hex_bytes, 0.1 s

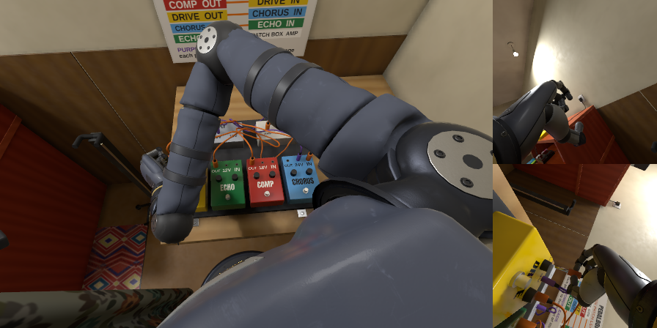R -191 485 301, 24 35 91, -97 0 26, 2, tips 18 34 106, 19 57 107, 7 46 62, -10 44 55, -22 43 50. L -505 302 155, -50 51 71, 29 86 -41, 33, tips 16 -14 110, 15 -80 110, 6 -43 74, -10 -40 66, -21 -39 60. Base. Head -35 60. Camera 598, 0 87 49, 100 0 0

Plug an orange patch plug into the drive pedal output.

822804809800800800FFF800800800800800800800800800800800800800800800800800800800800800A7E800800800800800800800800800800800800800800800800800800800800
